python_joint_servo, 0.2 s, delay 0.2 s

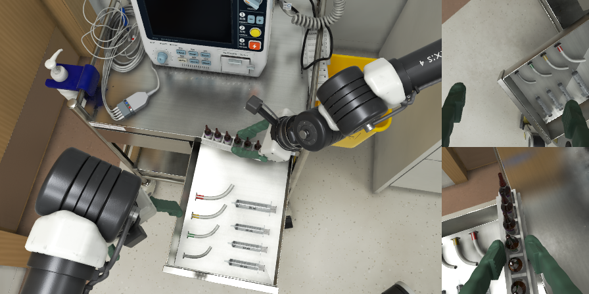R joints 136 13 -107 98 -49 -21 -45, 686 32 820, 49 35 -80, 58 -81 0, 26. L joints 156 36 -112 95 -84 22 146, 618 305 925, 0 0 -100, 0 -100 0, 124. Torso joints 271. Camera 420 206 1630, 33 -15 -93, -57 -82 -7
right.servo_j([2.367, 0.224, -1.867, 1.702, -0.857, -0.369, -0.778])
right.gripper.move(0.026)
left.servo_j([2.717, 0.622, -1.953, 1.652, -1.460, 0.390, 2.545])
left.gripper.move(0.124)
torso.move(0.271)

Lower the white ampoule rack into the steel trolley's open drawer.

right.servo_j([2.298, 0.178, -1.915, 1.808, -0.903, -0.551, -0.571])
right.gripper.move(0.020)
left.servo_j([2.714, 0.621, -1.954, 1.652, -1.459, 0.388, 2.546])
torso.move(0.273)
